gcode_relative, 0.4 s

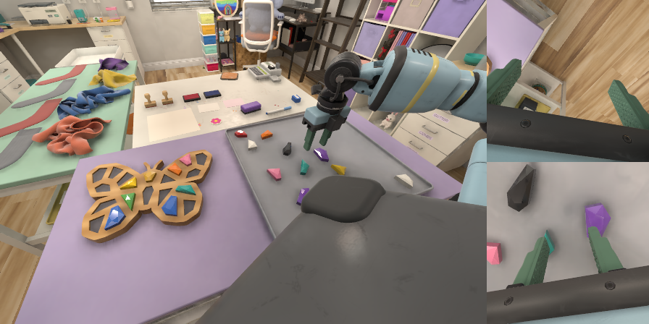R 362 -509 70, 1 1 -100, -35 -94 -1, 50. L 413 336 286, 0 0 -100, 0 100 0, 110. Base. Head -43 46. Camera 198 -55 431, 51 -47 -72, -68 -73 0

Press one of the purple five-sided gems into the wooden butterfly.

T1 G91 G1 X-15.2 Y-36.8 Z-10.5 A0.4 B0.0 C-5.6 S49.8
